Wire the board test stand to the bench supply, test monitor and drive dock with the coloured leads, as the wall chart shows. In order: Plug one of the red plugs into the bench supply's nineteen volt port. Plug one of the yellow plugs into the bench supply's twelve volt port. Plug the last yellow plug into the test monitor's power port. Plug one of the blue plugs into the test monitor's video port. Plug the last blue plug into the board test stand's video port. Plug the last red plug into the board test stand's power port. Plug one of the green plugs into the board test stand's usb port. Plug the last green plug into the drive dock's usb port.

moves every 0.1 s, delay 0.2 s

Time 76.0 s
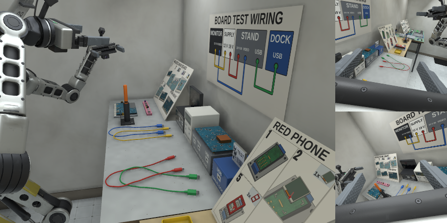C520 R451505428558507581578525442110e427561343 L438529530553507415415513448110e373583555

hold
B503500505
B510500519
B520501537
R502501502 L501501502 B530501552
L500501502 B535502562
R501500501 B537502565
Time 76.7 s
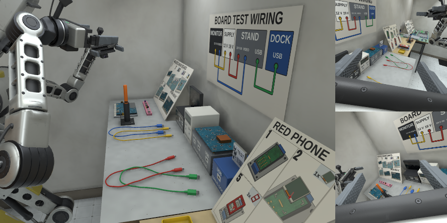C520 R457505437552507585582525448110e435560348 L436529538559507420420513442110e370583557

B535502562
B530501553
B521501539
B511501521
L500499499
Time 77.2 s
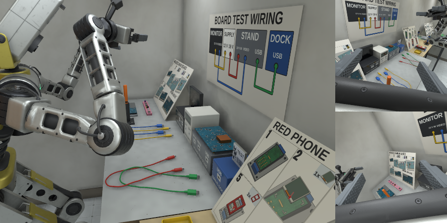C520 R472505468533507594591525467110e470560377 L429529562575507434434513426110e360583566

R499500498
R500500498
hold
hold
hold
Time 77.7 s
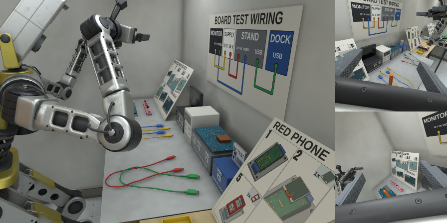C520 R472505470531507595592525469110e475561382 L428529564576507436435513425110e358583567

R501503501499500501500
R505510504496501502500
R509519507492503503500e499494495
R514528508488504505500e499493493
R518537507484505506500e499492493
R523547505481507508500e498490491
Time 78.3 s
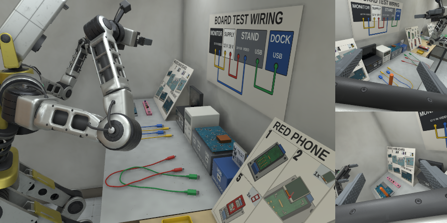C520 R475511472533516593590525464110e475560381 L428529564576507436435513425110e358583567

R526553500479509509500e497488490
R527559493477510510500e497490491
R528562486476511511500e496489488
R528562479477513511500e495488487
R526559472477513511500e496490489
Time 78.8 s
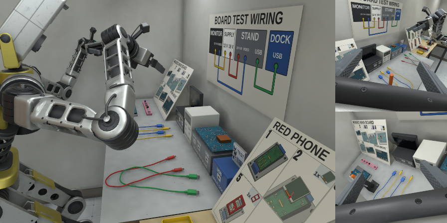C520 R488538472540553575579521443110e474555377 L428529564576507436435513425110e358583567

R522555467478513511500e496493489
R518548466481512510500e496494490
R514540467484511508500e495494491 Le499499500
R511533470486509507500e496497493
R507524476489507505500e497497495
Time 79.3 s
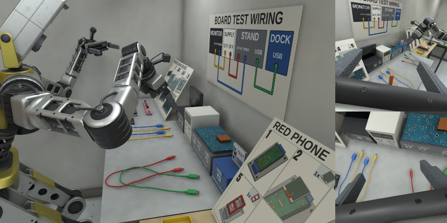C520 R500567457540583538561508421110e471550371 L428529564576507436435513425110e358583567

R504515485493505503500e498497496
R502507493
hold
R500500500
hold
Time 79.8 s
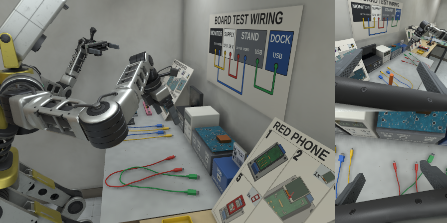C520 R503576448537590523552500415110e470549368 L428529564576507436436513425110e358583567

R500500500500500500460
R500506500500500501460
R501517501500500501460
R502530501500501500460
R503540502500501500468
R503544502
